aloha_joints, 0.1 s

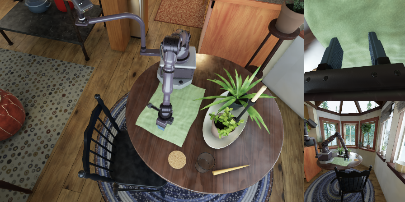R joints 15 50 7 108 -14 23 -63, 378 -61 776, -1 0 -100, -91 41 1, 50. Camera 859 -102 1804, -52 -3 -86, -8 100 1
[0.264, 0.878, 0.125, 1.888, -0.250, 0.397, -1.102, 0.53]

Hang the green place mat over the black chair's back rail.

[0.264, 0.897, 0.122, 1.879, -0.253, 0.387, -1.102, 0.53]
